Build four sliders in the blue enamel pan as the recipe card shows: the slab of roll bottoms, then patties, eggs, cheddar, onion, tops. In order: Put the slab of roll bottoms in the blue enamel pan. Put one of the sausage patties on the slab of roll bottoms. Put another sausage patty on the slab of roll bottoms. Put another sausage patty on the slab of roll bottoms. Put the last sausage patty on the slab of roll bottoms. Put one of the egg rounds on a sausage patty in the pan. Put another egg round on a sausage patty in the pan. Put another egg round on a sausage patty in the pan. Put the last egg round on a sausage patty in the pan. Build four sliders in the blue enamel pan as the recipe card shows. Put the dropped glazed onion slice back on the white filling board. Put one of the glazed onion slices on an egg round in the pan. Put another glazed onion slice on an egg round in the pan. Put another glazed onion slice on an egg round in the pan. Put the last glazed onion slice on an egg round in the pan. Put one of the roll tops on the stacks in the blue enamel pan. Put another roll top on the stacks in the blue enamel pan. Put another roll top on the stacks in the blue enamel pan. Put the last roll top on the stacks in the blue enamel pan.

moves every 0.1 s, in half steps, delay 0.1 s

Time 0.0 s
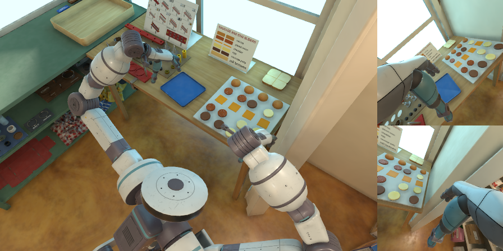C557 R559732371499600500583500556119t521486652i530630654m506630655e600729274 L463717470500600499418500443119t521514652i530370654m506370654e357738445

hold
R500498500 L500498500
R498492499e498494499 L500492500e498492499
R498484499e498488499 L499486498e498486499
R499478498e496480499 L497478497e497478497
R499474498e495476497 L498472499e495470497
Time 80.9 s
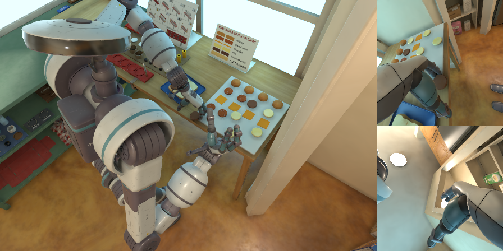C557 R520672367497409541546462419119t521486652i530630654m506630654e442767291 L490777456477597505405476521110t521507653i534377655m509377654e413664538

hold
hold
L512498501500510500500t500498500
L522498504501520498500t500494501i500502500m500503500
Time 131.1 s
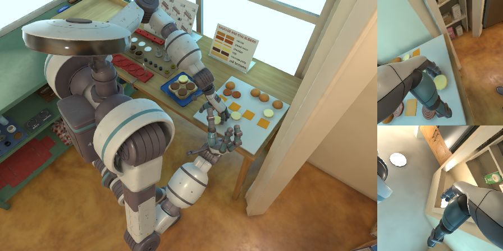C557 R520672367497409541546462419119t521486652i530630654m506630654e442767291 L518777449478597509410476538110t521507653i534377654m509377654e438664531

L432500523499480502500e434508524
L430498521502484501500e434504522
L431500517502486501500e433506518
L438500515499490502500
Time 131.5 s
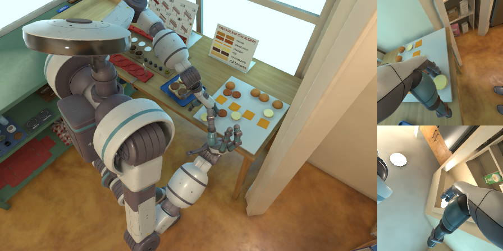C557 R520672367497409541546462420119t521486652i530630654m506630654e442767291 L502777454477597506406476525110t521507653i534377654m509377654e419667537

L445500512499492502500
L456504511
L467502508
L484500504
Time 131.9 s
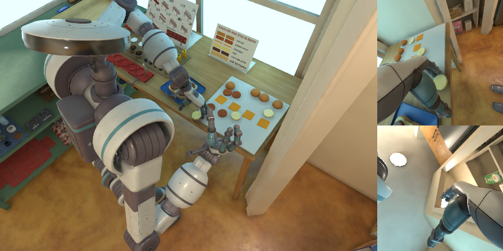C557 R520672367497409541546462420119t521486652i530630654m506630654e442767291 L492777456477597505405476520110t521507653i534377654m509377654e410668538

L496500501
hold
L500500500500498500500
L500500500
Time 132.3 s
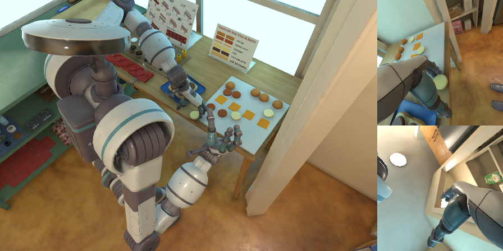C557 R520672367497409541546462419119t521486652i530630654m506630654e442767291 L490777457476597505405476520110t521507653i534377654m509377654e408668539

hold
L502500501t500498500i500502500m500502500
L512498503500504500500t500495501
L520496503500512500500t500498500
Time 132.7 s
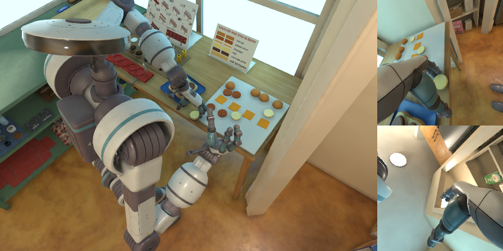C557 R520672367497409541546462419119t521486652i530630654m506630654e442767291 L490777457477597505405476519109t521507653i534378654m509377654e408668539

L518498503499524498500t500499500i500501500e519474499
L510502501497538495500t500495501i500503501m500503501e515468500
L508504502496550491500t500499500i500502500m500502500e504476501
L506504502494558490500t500496500i500505500m500505500e504480501
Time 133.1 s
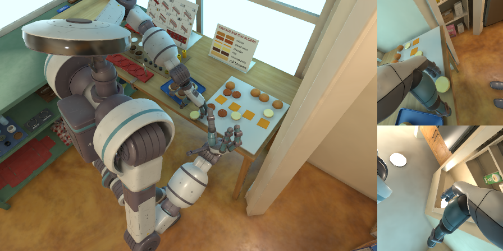C557 R520672367497409541546462419119t521486652i530630654m506630654e442767291 L493777458479598508409478536103t521503653i534380655m509379654e411664539

L506504502494558492500m500505500
L506506500491556494500t500496500i500505500m500505500
L507504498491552494500t500496500i500505500m500505500e563428481
L505504497493544496500t500496500i500505500m500505500
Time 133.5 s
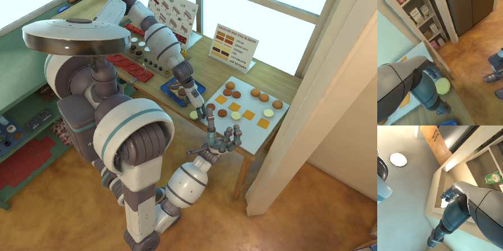C557 R520672367497409541546462419119t521486652i530630654m506630654e442768291 L495778458491599510435487575092t521499653i534386655m509386655e419652537

L506504500495540497500t500496500i500505500m500505500e509510498
L502506501492546498500t500496500i500505500m500505500e468576512
L498504501490552497500t500496500i500505500m500505500e464592509
L500504500490556497500t500496500i500505500m500505500
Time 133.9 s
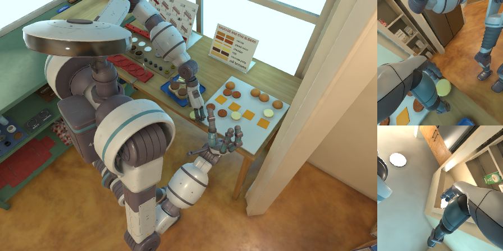C557 R521672366497409541546462419119t521486652i530630654m506630654e442767291 L496779457496600508458491590083t522494653i534392655m509391655e419657537

L503504497492558498500t500496500i500505500m500505500
L503508495494548498500t500496500i500504500m500505500
L503510497496534499500t500496500m500503500e525522492
L501516498498520501500t500496500e522514494
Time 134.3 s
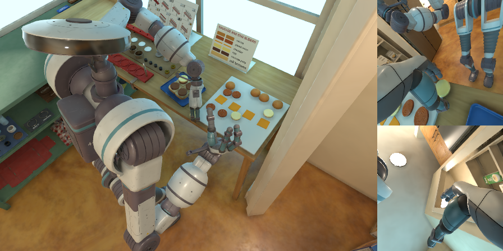C557 R520672367497409541546462419119t521486652i530630654m506630654e442767291 L496780457500600502497498600072t522490653i534398655m509397655e418669537

L498524499t500499500i500501500m500501500e516514494
L499520502t500495500i500503500m500503500
L500510500t500499500i500501500m500501500
Lt500498500m500501500
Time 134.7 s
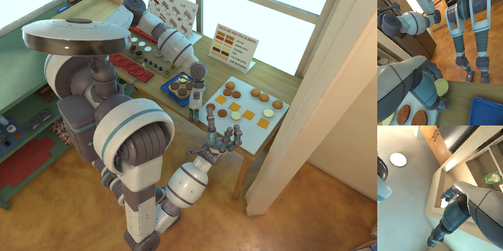C557 R520672367497409541546462419119t521486652i530630654m506630654e442767291 L496784457500600501505499600065t522485653i534400655m509400655e422672536

Li500498500m500499500
Lt500501500i500501500m500501500
Lt500497500i500504500m500504500
L498500501t500493500i500508500m500508500
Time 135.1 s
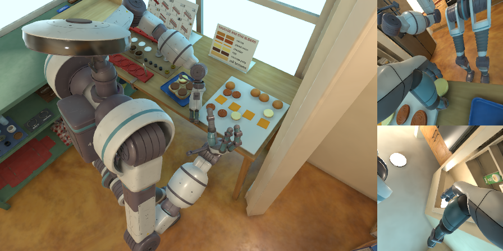C557 R520672367497409541546462419119t521486652i530630654m506630654e442767291 L496784456500600501505499600065t522485653i534400655m509400655e422672536

Lt500490500i500505500m500505500
Lt500496500i500505500m500505500
Lt500496500i500505500m500500499
Lt500496500
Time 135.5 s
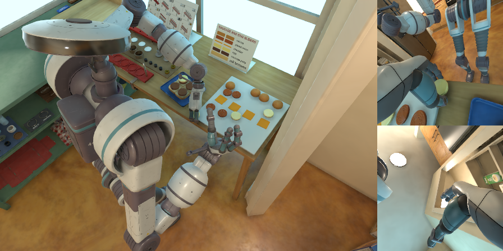C557 R520672367497409541546462419119t521486652i530630654m506630654e442767291 L496784457500600501505499600051t522478654i534407655m509406655e422672536

Lt500498500i500501500m500502500
Lt500498500m500504500
L498500499t500498499i500501500m500505500
L499500498
L499500498
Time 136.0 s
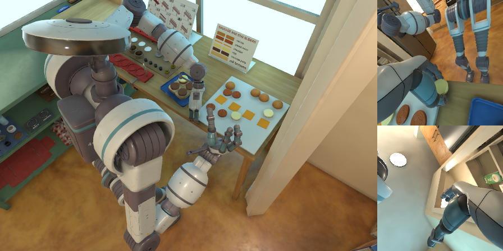C557 R520672367497409541546462419119t521486652i530630654m506630654e442767291 L496784456500600501505499600048t522475654i534409655m509406655e422672536

hold
hold
L499498502
L499488502
L499472502i500500499
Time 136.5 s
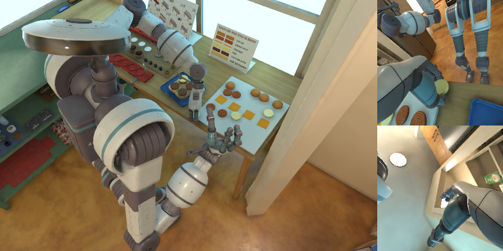C557 R520672367497409541546462419119t521486652i530630654m506630654e442767291 L496784456500600501505499600046t522475653i534410655m509408655e421672536

L499450504t500500501i500499500m500501500e486468507
L493434511t500501500e477458508
L481432534e453460514
L466444559e429468517
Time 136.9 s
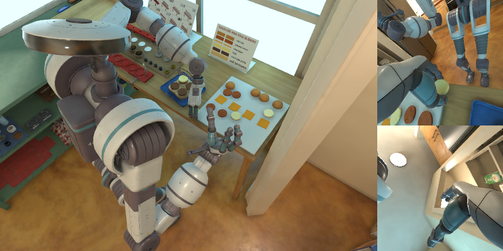C557 R520672367497409541546462419119t521486652i530630654m506630654e442767291 L495772458500600501505498600047t522476653i534408655m509409655e415664538

L454468581e413482516
L450488596498500499500m500500499e408490511
L444502601e411498508
L446500602t499499501e414498504
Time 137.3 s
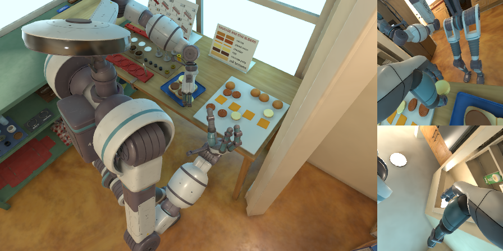C557 R520672367497409541546462420119t521486652i530630654m506630654e442767291 L486766473501600501505499600047t522476653i534408655m509409655e401662540

L445502599e421498502
L447500600m500500501e428496498
L447502598499500502500t500498500e435498495
L453502591e448498494
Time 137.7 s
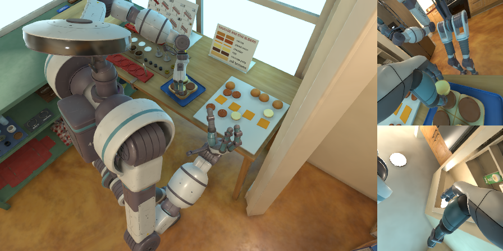C557 R520672367497409541546462420119t521486652i530630654m506630654e442767291 L474766494501600500505500600048t521476654i534408655m509408654e383662540

L462510566t500498499e464502497
L476510543e480502499
L491506520
Lt500499500
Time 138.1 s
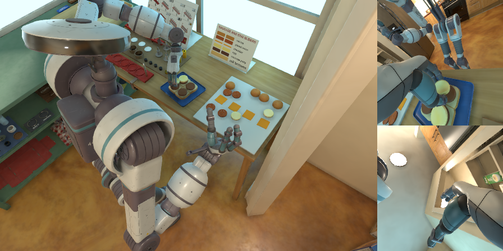C557 R520672367497409541546462420119t521486652i530630654m506630654e442767291 L466767509501600499505501600046t521475653i534408655m509408655e373662539

hold
hold
Lt501500500
hold
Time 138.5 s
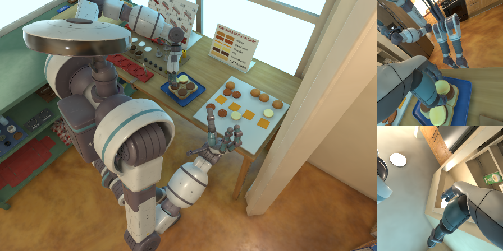C557 R520672367497409541546462419119t521486652i530630654m506630654e442768291 L466767510500600500505500600046t521475653i534408655m509408655e374662539

L500508500
L502522501
L502534501
L504538501500498500500
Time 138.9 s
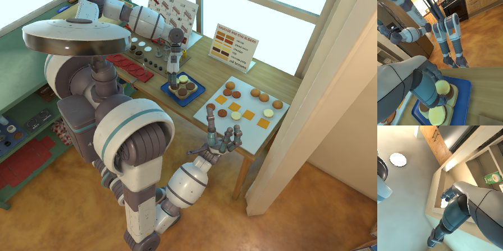C557 R520672367497409541546462419119t521486652i530630654m506630654e442768291 L466769510500600500505500600047t522475653i534408655m509408655e374663540

L504530501
L500516500
hold
Lt500499499
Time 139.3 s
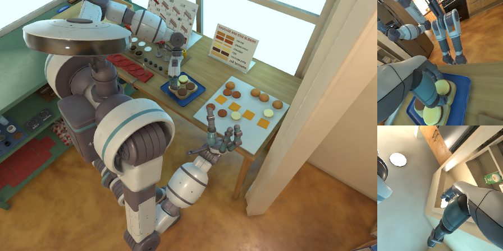C557 R520672367497409541546462419119t521486652i530630654m506630654e442768291 L467775510500600499504501600047t522475653i534408655m509408655e376666540

Lm500501499
Lt499501499i500499499m500499499
Lt499506500i500495500m500495499
Lt499510500i500492500m500490500
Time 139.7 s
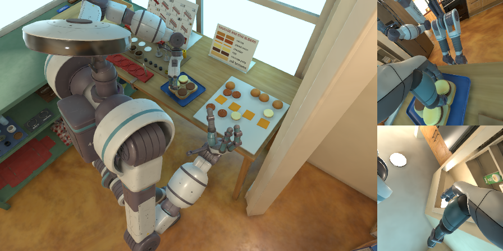C557 R520672367497409541546462419119t521486652i530630654m506630654e442768291 L466775510500600500504500600047t522475653i534408655m509408654e376666540

Lm500493500
Lt500504501
hold
hold
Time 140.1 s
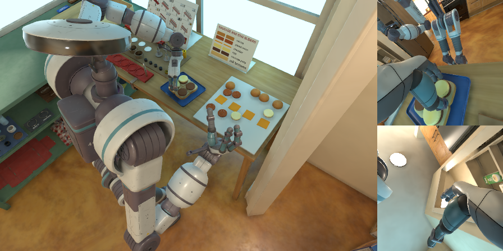C557 R520672367497409541546462419119t521486652i530630654m506630654e442768291 L466775510500600500504500600064t521485653i534401655m509400654e376666540

Lt501499500m500501500
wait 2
L504484499e504488501
L514468495t500502500i500498500m500498500
L537460485502496501500
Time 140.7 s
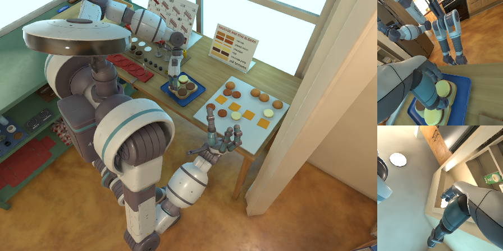C557 R520672367497409541546462419119t521486652i530630654m506630654e442768291 L467773510500600500504500600063t522484653i534400655m509400654e376665540

L559466472503488503500
L584478464504484501500t500504500i500496500m500496500e563488504
L595492461504480501500t500502500i500498500m500498500e576492501
L598500458506478502500t500505500i500496500m500496500e583496499
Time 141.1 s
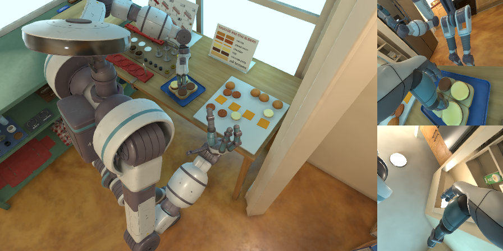C557 R520672367497409541546462419119t521486652i530630654m506630654e442768291 L481767504499600502495498600069t521487653i534397655m509397654e384662540

L598502458506478500500t500501500i500499500m500499500e583498497
L598502458504480499500t500504500i500496500m500496500e584498495
L600500458504480499500t500501500i500499500m500498501e585498491
L600500458506478500500t500505500i500495500m500495501e587494486
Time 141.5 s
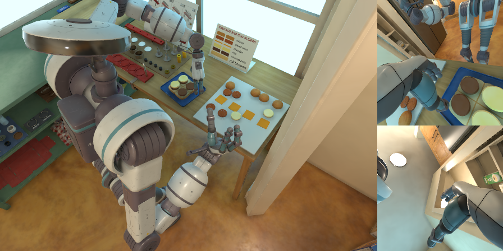C557 R520672367497409541546462419119t521486652i530630654m506630654e442767291 L502767495497600506480494598075t521490653i534394655m509394654e403661540

L600500458507478498500t500502500i500499500m500499500e586492481
L600500458507478498500t500505500i500496500m500496500e587490477
L599504456504478499500t500502500i500499500m500499500e590492474
L600502458504478499500t500505500i500495500m500495500e593492471
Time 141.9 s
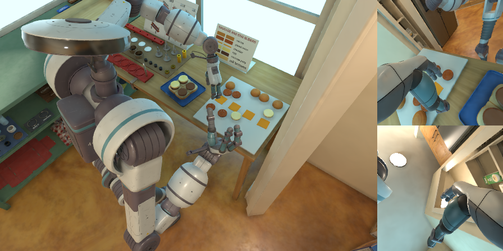C557 R520672367497409541546462419119t521486652i530630654m506630654e442767291 L523767487495599510464489593083t521494653i534391655m509390655e423659536

L602500459506478500500t500502500i500498500m500498500e592490464
L600500458506480502500t500505500i500495500m500495500e594490459
L600500458506480502500t500502500i500498500m500498500e593490452
L600504458506478502500t500505500i500495500m500495500e592494450
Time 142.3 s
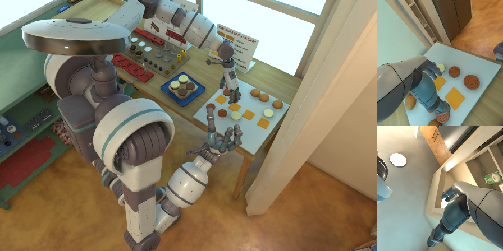C557 R520672367497409541546463419119t521486652i530630654m506630654e442767292 L547767477490599513449484585092t521498653i534386655m509386655e448657526

L599502460506478502500t500502500i500498500m500498500e590494443
L599502460504478501500t500505500i500495500m500495500e587496438
L602500459504478501500t500502500i499498500m500498500e584500433
L600504458506480502500t500505500i499495500m500495500e577524436
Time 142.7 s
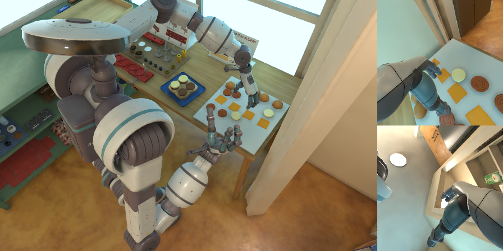C557 R520672367497409541546463419119t521486652i530630654m506630654e442767292 L566767469486598513438481576100t521502653i534382655m509382655e462656516

L600504458506480502500t500502500i500498500m500497500
L595502463506480502500t500503500i500496500m500496500
L587502467506482500500i500498500
L562508475504486499500
